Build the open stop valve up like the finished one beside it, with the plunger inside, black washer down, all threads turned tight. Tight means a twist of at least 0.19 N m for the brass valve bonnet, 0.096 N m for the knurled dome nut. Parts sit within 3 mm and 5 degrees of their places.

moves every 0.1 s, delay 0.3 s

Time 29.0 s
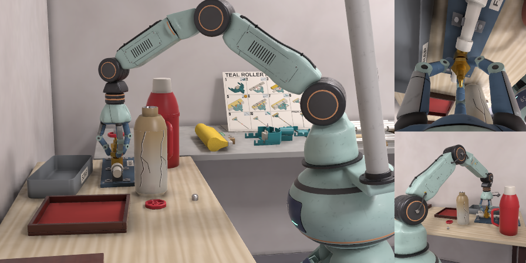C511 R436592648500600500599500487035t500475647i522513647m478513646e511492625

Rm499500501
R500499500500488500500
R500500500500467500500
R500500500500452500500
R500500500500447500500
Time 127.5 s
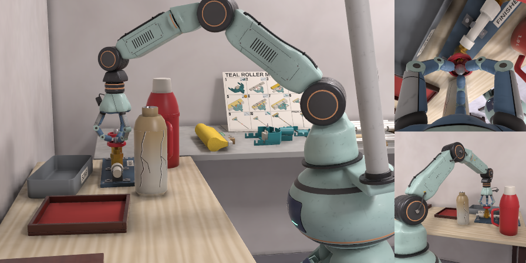C511 R436583648500600500598500521025t500479633i518510633m483511633e514489624

hold
R500495500t500490500i508505500m491505500
R500489500
R500483500
R501476500
R503467499
R507461498
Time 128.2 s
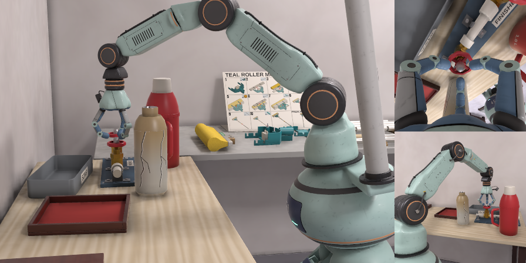C511 R436578648500600500598500521043t500470633i525515633m475515633e515487624

R518462495
R530467491
R539476488
R543483487
R540488488
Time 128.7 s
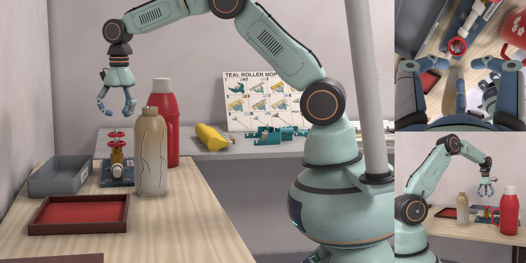C511 R446559645499600500598501521045t500469633i526515633m474515633e525476621

R533491490
R524494493
R516496495
R507498498
R502500499
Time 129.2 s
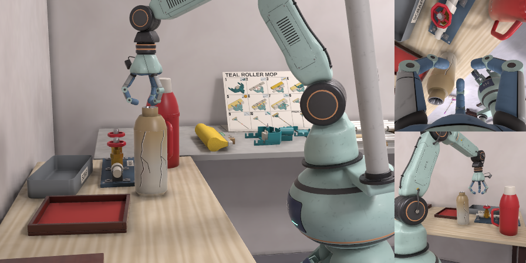C511 R463554640499600500598501521045t500469633i526515633m474515633e542464615

hold
hold
hold
hold
hold
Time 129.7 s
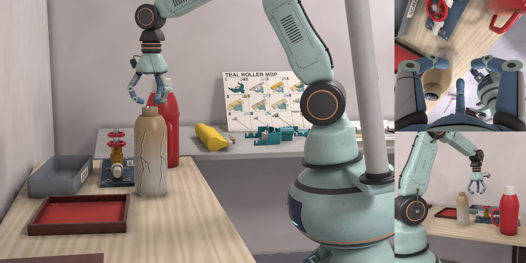C511 R465553639500600500598500521045t500469633i526515633m474515633e544463614

hold
hold
hold
hold
hold
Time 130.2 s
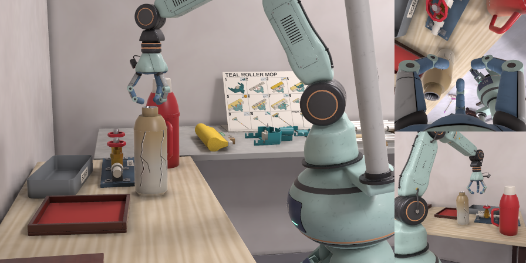C511 R465553639500600500598500521045t500469633i526515633m474515633e544463614

done
